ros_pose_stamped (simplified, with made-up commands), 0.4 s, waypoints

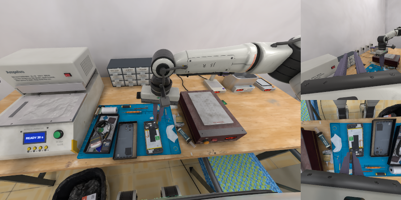R 408 -62 95, 0 0 -100, 19 98 0, 9. L 377 345 354, 73 -68 1, -68 -73 0, 24. Base. Head -5 46. Camera 150 -7 480, 70 -6 -72, -9 -100 0
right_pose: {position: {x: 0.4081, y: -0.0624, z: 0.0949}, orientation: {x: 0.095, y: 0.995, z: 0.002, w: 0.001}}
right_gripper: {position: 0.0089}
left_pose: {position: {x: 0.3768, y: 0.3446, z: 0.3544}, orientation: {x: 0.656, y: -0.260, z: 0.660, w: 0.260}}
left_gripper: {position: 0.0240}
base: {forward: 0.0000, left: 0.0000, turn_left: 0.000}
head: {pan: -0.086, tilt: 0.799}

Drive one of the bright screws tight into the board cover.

right_pose: {position: {x: 0.4080, y: -0.0622, z: 0.0940}, orientation: {x: -0.271, y: 0.962, z: -0.001, w: 0.000}}
right_gripper: {position: 0.0000}
left_pose: {position: {x: 0.3771, y: 0.3444, z: 0.3542}, orientation: {x: 0.655, y: -0.260, z: 0.660, w: 0.260}}
base: {forward: -0.0001, left: 0.0000, turn_left: 0.000}
